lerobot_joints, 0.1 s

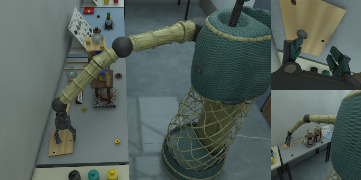R joints 95 -1 4 43 23 -49 91, 1011 -104 790, 8 35 -93, -97 25 1, 84. Torso joints 715. Base. Camera 993 786 1972, -32 -65 -69, -91 42 2
{"j1.pos": 95.2, "j2.pos": -0.9, "j3.pos": 3.7, "j4.pos": 43.2, "j5.pos": 22.9, "j6.pos": -48.7, "j7.pos": 91.2, "grip.pos": 75, "t1.pos": 714.7, "forward.pos": 0.0, "left.pos": 0.0, "turn_left.pos": 0.0}

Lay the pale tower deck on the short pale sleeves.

{"j1.pos": 95.2, "j2.pos": -0.8, "j3.pos": 3.8, "j4.pos": 43.7, "j5.pos": 22.9, "j6.pos": -47.8, "j7.pos": 90.9, "grip.pos": 75, "t1.pos": 714.7, "forward.pos": 0.0, "left.pos": 0.0, "turn_left.pos": 0.0}
